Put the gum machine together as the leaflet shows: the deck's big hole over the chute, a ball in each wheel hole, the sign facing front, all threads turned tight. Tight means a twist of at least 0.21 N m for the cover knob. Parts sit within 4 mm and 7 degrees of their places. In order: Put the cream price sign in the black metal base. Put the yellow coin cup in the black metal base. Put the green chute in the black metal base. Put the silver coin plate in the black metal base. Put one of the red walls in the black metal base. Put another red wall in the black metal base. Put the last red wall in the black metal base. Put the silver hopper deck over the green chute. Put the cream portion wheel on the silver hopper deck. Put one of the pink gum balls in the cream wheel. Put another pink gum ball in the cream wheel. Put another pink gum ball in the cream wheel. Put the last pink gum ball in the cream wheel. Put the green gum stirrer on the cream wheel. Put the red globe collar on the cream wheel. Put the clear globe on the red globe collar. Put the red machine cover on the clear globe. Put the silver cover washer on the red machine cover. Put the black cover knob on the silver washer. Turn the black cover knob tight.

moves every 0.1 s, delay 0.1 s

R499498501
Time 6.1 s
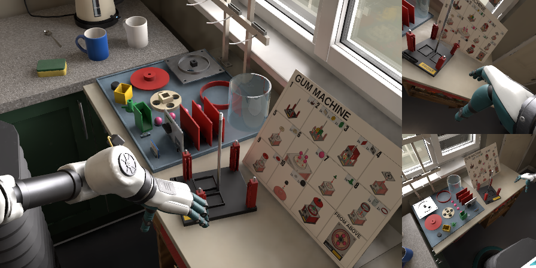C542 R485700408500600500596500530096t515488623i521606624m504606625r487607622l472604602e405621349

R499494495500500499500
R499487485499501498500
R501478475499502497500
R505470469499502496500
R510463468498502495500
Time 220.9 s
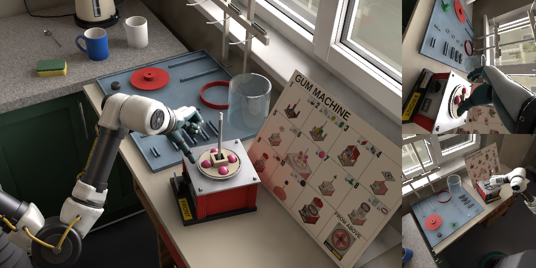C542 R493700467551586497507499600077t515500626i524592626m506593625r490540566l479539560e425707402

R470503552504508519500t500503498i500488500m500488500
R469506552505508521500t500508499i500488500m500488500
R469508551505509521500t500510500i500488500m500488500
R470509550506509522500t500511500i500495500m500495500
R470510551507509522500t500511500i500495500m500496500
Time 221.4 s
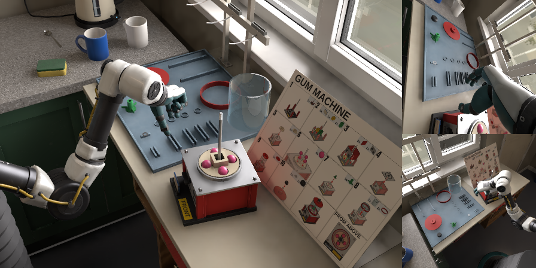C542 R478703493519598500521496598049t515510624i524574625m506574625r490540566l479539560e419711439

R470512551507509522500t500506500i500499500m500499500
R470513551507509522500t500502499i500496499m500495499r500500499l500500499
R471514550507509521500t500504500i500499500m500499500r499500500l501500500
R471516550508509521500t500503500i500499500m500499500r500500499
R471517549508508519500t500507500i500497500m500498500r500500499l500500499
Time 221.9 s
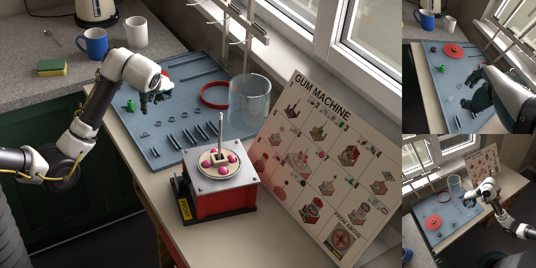C542 R462710519481598511538497593034t515520624i524569625m506569625r490540566l479539559e409710457

R470518549508508519500t500501500i500499500m500499500r501500500l500501500
R472518547507508517500t500501500i500501500m500501500r500500501l500500501
R475517542506507514500l500500501
R481517531505505510500
R488517519504503506500
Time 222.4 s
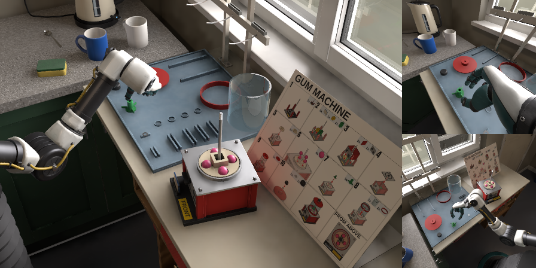C542 R447719544454585527550500586030t515524624i524569625m506569625r490540566l479539560e399710466

R493514509502502503500
R496507503
R498501501
hold
hold
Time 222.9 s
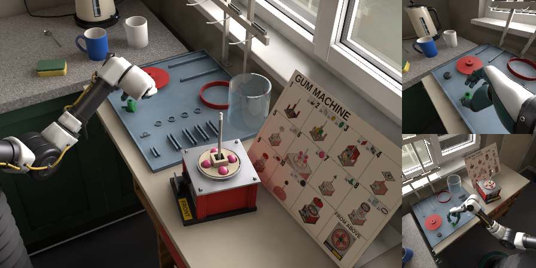C542 R444725549450581531553500585031t515524624i524570625m506570625r490540566l478539560e396711467

hold
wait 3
R500508500501497500500
R500516500501496500500
R500520500501497500500
R499516501
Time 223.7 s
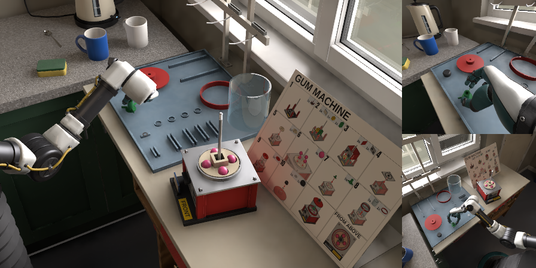C542 R444729549449581530550500587031t515524624i524570625m506570625r490540566l478539560e397712466

R499510500
hold
hold
hold
Rt500505500i500496500m500495500
hold
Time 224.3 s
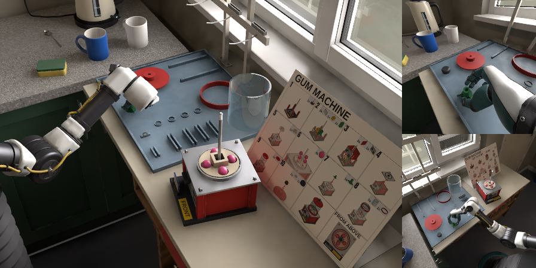C542 R444733549449581530550499587031t515524624i524570625m506570625r490540566l478539560e397713465

Rt500505500i500496500m500495500
Rt500504500i500495500m500495500
Rt500504500m500495500
Ri500495500m500495500
Rt500504500i500495500m500495500
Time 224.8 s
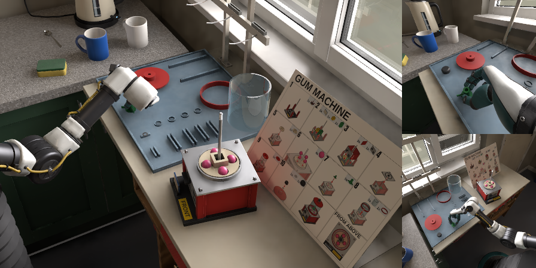C542 R445733549449581530550499587017t515531624i524563625m506562625r490540566l478539560e397713465

Rt499504500i500495500m500495500
Rt499500500i500497500m500501500
Rt500510497i499496499m500496498r500500499l501500499
Rt502520493i498492497m500492496r500500497l501500497
Rt503523492i498490496m499489495
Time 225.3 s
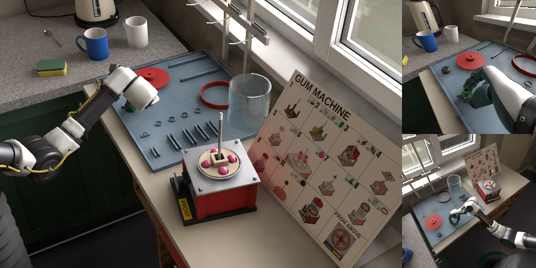C542 R445733549449581530550499587013t515532625i524559626m506560626r490540566l479539560e397713465

Rt502517494i499492497m499491496r500500497
Rr500500497l501500497
Rt502517494i498491496
Rr500500497
Rm500491496r500500497l500500498
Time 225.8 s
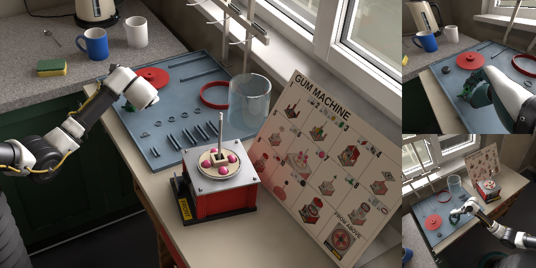C542 R445733549449581530550499587009t515534624i524559625m506558625r490540561l479539555e397713465

R498497500t502518493i498490496l500500498
R499490497t502519493r500501497l500501498
R501481493m500490495
R508472484500501500500l500501499
R516468475500502500500t503520492r499501499l500501499
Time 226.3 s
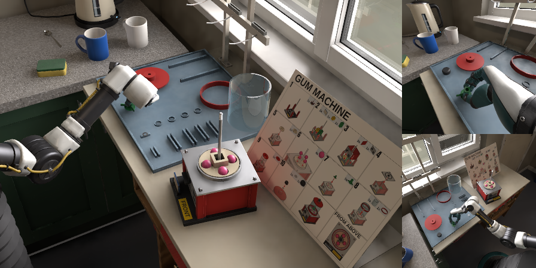C542 R445730548449581530550499587009t515534624i524559625m506558625r490540558l479540552e397712464

R526464468500503500500t503521492i498489496m499489495
R532462464500503500500t503523491i498488496m499488494r500501499l500501499
R536460462500503500500t503522491r500502499
R536460461500504500500
R536460461500504500500
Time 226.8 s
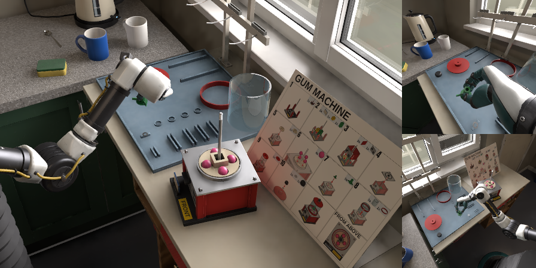C542 R459713532451581532554499584009t515535624i524559625m506558625r490542556l478541551e411710455

R536461462500504500500
R538461461500504500500
R538461461500505500500
R538461460500505500500
R537461460500504500500
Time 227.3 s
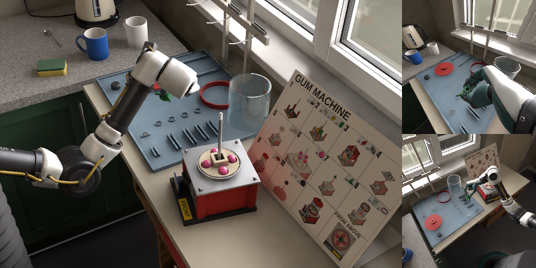C542 R478694513453581536560499580009t516535624i524559625m506559625r490543556l478542551e428699442

R537462460500504500500
R537462460500505500500
R536463460499505500500
R535462459500504500500
R532466461500503499500
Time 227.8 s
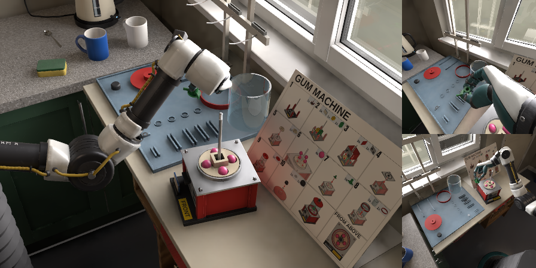C542 R500674490456580540567500574009t516535624i524559625m506559625r490543556l478542551e441675431

R527471464500503499500
R518480471
R511487477499502500500
R504494486
R500497493
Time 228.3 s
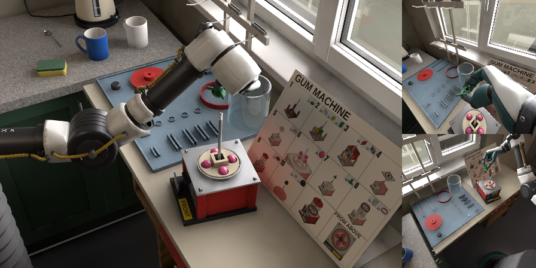C542 R512663475457580542570500571009t516535624i524559625m506559625r490543556l478542551e444660428

R498498498
hold
hold
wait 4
Rt503521492i497487495
hold
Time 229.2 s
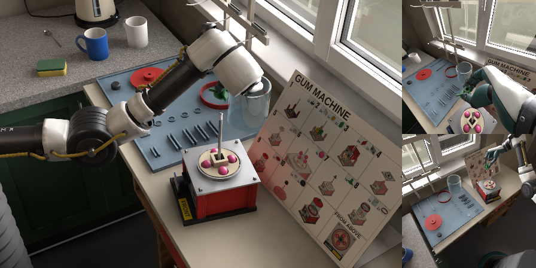C542 R512663474458581541570500571009t516535624i524559625m506559625r490543556l478542551e445660428

R496498500
hold
hold
hold
R497498494500502496500
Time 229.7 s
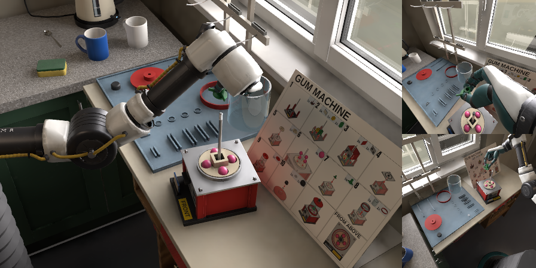C542 R512663474458581541570500571009t516535624i524559625m506558625r490543556l478542551e445661428

R496497489499504492500
R494497483498504489500
R493497482498504489500
R494499481
R495501482500501498500
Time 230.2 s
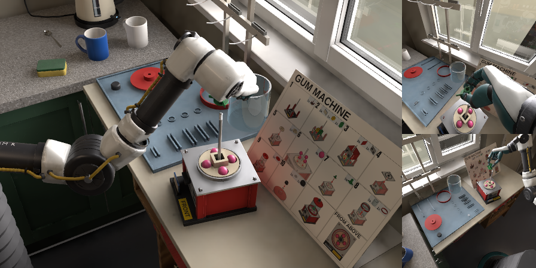C542 R511663467473587541574491567009t516535624i524559625m506558625r490543556l478542551e444671420

R497504486
R497506491
R497504496
R498502498
R498502500
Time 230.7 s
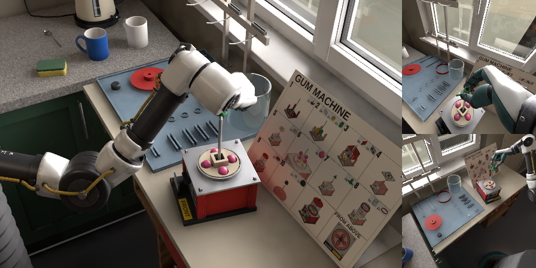C542 R510666462473587542574491567009t516535624i524559625m506558625r490543556l478542551e443674412

R498504500
R498503500
hold
hold
R499501500
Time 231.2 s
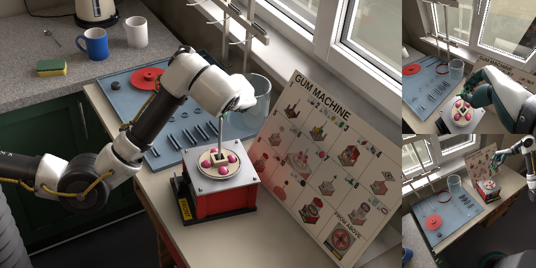C542 R510667462474587542574490567009t516535624i524559625m506558625r490543556l478542551e443675411

R499500500
R499500499
R499500498
R499500499
R500500501
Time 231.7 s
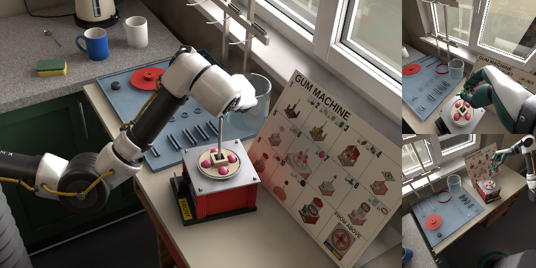C542 R510666461473587542574490567009t516535624i524559625m506558625r490543556l478542551e443675411

R499500503t501521492
R497500504
R496500503
R495500501
R495500498
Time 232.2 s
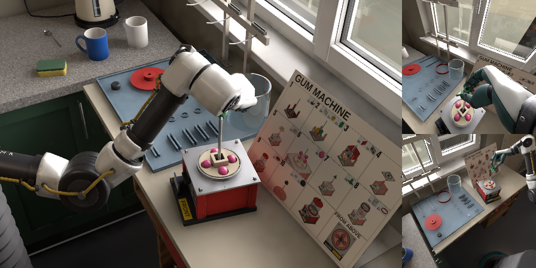C542 R510666462473587542574491567009t516535624i524559625m506558625r490543556l478542551e443675412

R496500497
R499501497
R501501498
R501502500
R499503502
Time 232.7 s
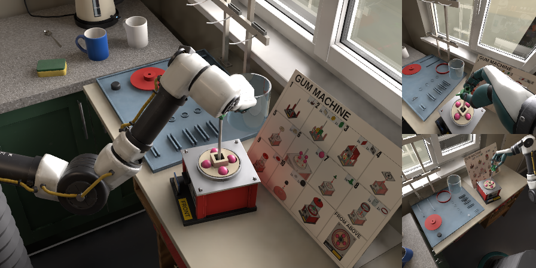C542 R510666461473587542574490567009t516535624i524559625m506558625r490543556l478542551e443675411

hold
hold
hold
R500499499
R500495497
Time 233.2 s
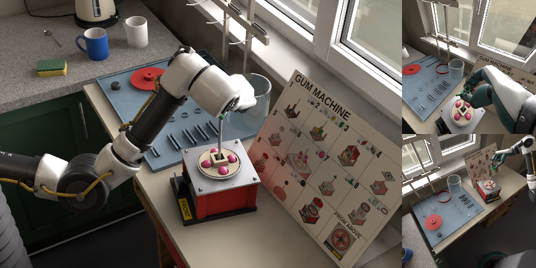C542 R510666461473587542574490567009t516535624i524559625m506558625r490543556l478542551e443675411

R500495497
Rt500517494i498488495m499490495
R497499500
R497502500t501517494
R498502499i498490496m500490495
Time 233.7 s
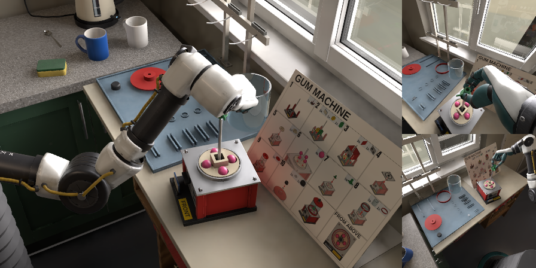C542 R510666461473587542574491567009t514534624i524558625m505558625r490543556l478542551e443674411

R499500497
R500500499t503520492i497489495m500489494
R501500501t504522492m500488494
R499500503
R497499504i498489496
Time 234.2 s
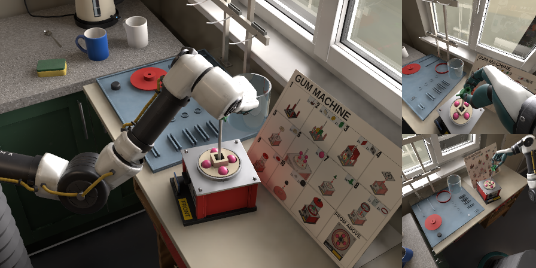C542 R511667460473587542574491567009t514534624i523558624m506558625r490543556l478542551e443674411

R495499503
R494498500
R495498498
R496498496
R498498496
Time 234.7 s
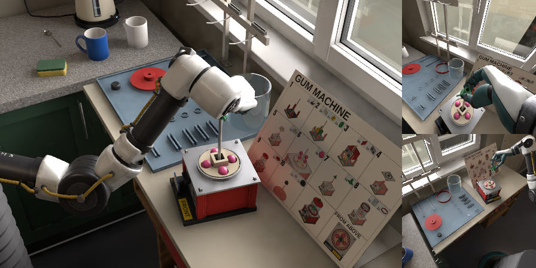C542 R510667461473587542574491567009t514535624i523558625m507559625r490543556l478542551e443675410

R500498497
R499499499
R498500501t505520492i498488495m499486493
hold
hold
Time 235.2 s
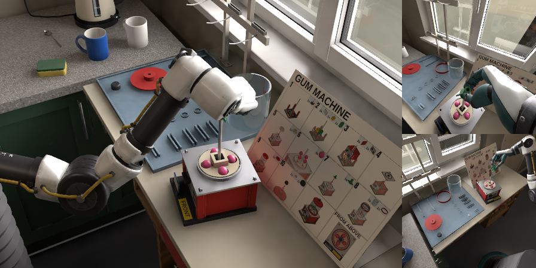C542 R511667461473587542574491567009t514535624i524558625m507559625r490543556l478542551e443675410

hold
hold
R497502500499500500500
R497506500t506521492
R498509500499500499500
R498510500499500499500
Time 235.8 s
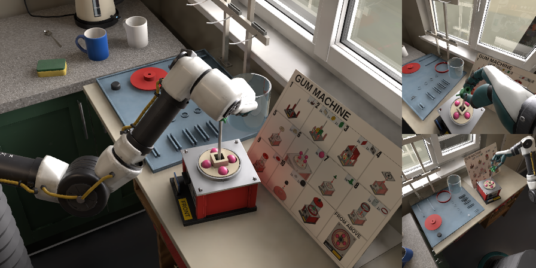C542 R511669461473587541574491567009t515535624i524558625m507559625r490543556l478542551e442676410

R497512500498500500500
R497515500498500500500
R497524500497500500500
R498528500497501499500t502519492i496485494
R497531501496501499500
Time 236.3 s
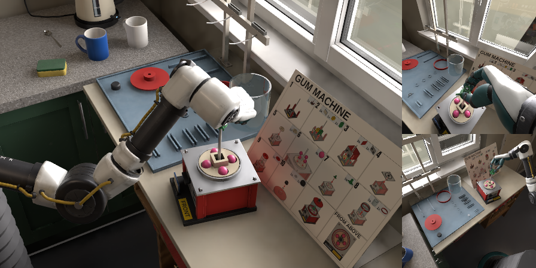C542 R511677461474588539574492567009t518536624i525560625m507559625r490543556l478542551e441680408

R497535502496501499500
R497535502496500499500
R497532502497500499500t501520492i498486495
R497526502497500499500
R497520501
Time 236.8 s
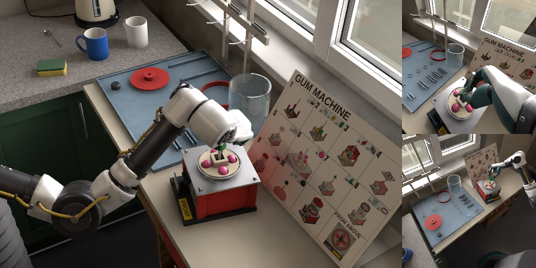C542 R511693462477591534574494567009t517535624i523559625m507558625r490543556l478542551e437688405

R498512501
R498507501499500500500
R498503501
R498501500
hold
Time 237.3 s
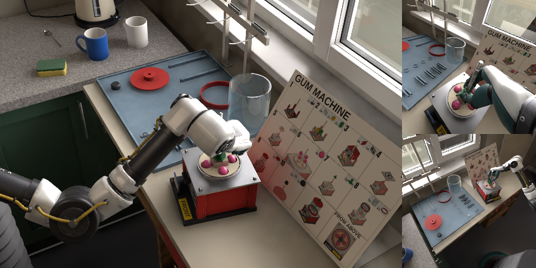C542 R511700462477592532574496567009t516534624i524558625m507558625r490543556l478542551e436691405

hold
hold
Rt501511497i499494498m499494497
Rt500501500i500499500m500499500
Rt500498500i500502500m500502500
Rt500496500i500504500m501505500
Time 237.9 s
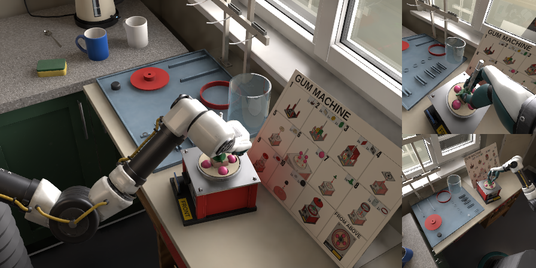C542 R511701462477592532574496567011t516533624i524559625m507559625r490543556l478542551e436692405

Rt500491500i500510500m500511500r500499502l500499501
Rt500490500i500511500m500512500r500497503l501497503
Rt499494500i500507500m499507500r500498506l500498505
Ri500502500r500499504
Rm500499500r500500503l500500502
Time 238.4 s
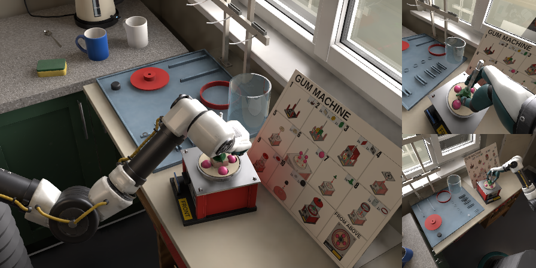C542 R510701462477592532574496567032t516524624i524570625m507571625r490540559l479539554e436692405

Rr500500502l500501503
R499492499r500500502
R501482496r500500502
R504470493r500500502l501500501
R506460491r500500502
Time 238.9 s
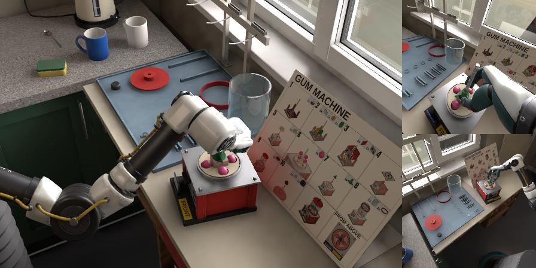C542 R511697461477592532574496567031t515524624i524570625m507570625r490540564l478540558e436690406

R509450493500501499500r500500502
R513442499500503499500l500499501
R517442511499506498500
R519447526498510496500
R516466542496512494500
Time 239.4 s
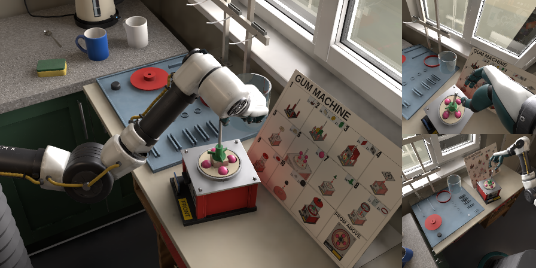C542 R519672461480592533578495562031t515524624i524570625m507570625r490540566l478539559e443674418

R510491553496514493500
R500517555495515493500
R489537547495516493500
R480547537495515493500
R473553529496515494500
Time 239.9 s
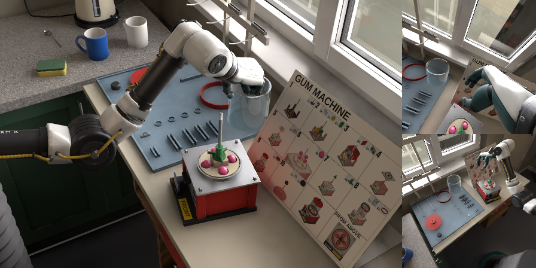C542 R521676485498596528590490542031t515524624i524570625m507570625r490540566l478539560e439675440

R469550522496514495500
R468547516496512496500
R470538510496510497500
R475529506497507498500
R482519503498504499500
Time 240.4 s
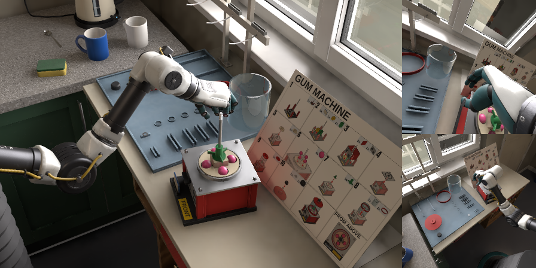C542 R507699494511597521596484522031t515524624i524570625m507570625r490540566l478539560e423702447

hold
hold
R499498500500500500500
hold
B501500501
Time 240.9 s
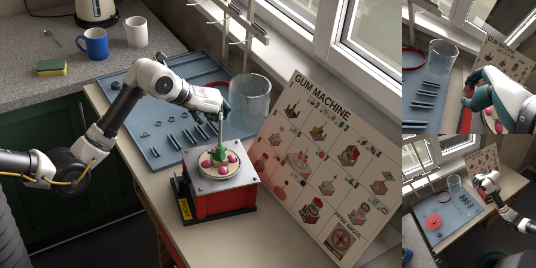C542 R505703494512597519597484520031t515524624i524570625m507570625r490540566l478539560e418707448

B505502510
B514505527
B523508544
B529511556
B532513562
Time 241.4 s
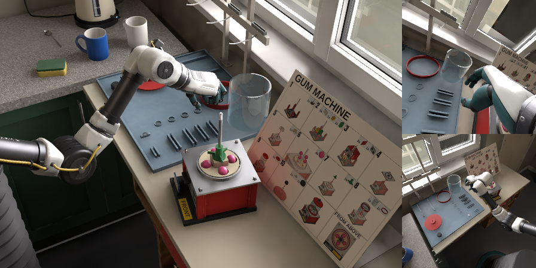C542 R502703516510597521594484529031t515524624i524570625m507570625r490540566l478539560e420707460

B532512560
R498497499 B527510551
B519507537
B509503518
hold
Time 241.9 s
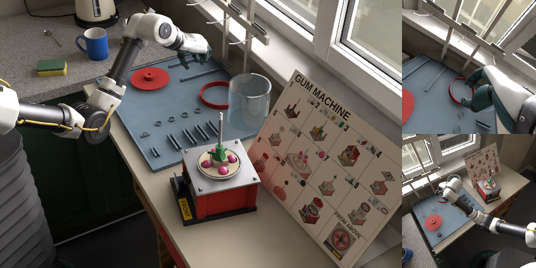C542 R493704562506598521587484546031t515524624i524570625m507570625r490540566l478539560e423707492

hold
hold
hold
hold
hold
